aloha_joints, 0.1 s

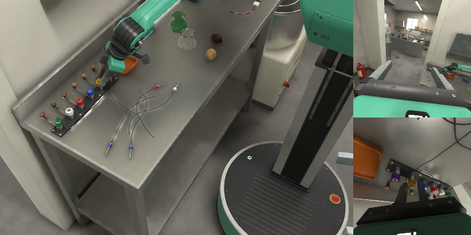R joints -45 42 31 108 -153 57 -135, 303 -681 904, 34 -40 -85, 72 69 -4, 27. L joints 30 23 -15 118 -97 58 -29, 576 65 1305, 35 -93 -7, -93 -35 -2, 110. Torso joints 819. Camera 909 -22 1782, -53 -32 -78, -52 85 0
[0.520, 0.407, -0.268, 2.053, -1.695, 1.017, -0.504, 1.00, -0.782, 0.725, 0.545, 1.893, -2.665, 1.003, -2.351, 0.24, 0.819]

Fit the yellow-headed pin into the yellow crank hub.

[0.520, 0.407, -0.268, 2.055, -1.695, 1.017, -0.504, 1.00, -0.790, 0.726, 0.554, 1.902, -2.660, 1.008, -2.351, 0.24, 0.819]
